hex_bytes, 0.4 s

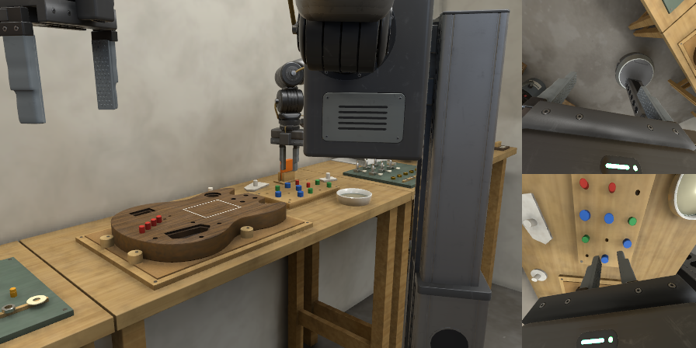R 86 331 1429, -1 100 -1, 90 1 -43, 29. L -187 39 459, 0 100 0, 23 0 97, 110. Base. Camera 443, 0 24 97, 100 1 0

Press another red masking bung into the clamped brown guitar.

BDA9308FC7F180B803BBC800800800800800800000800800800
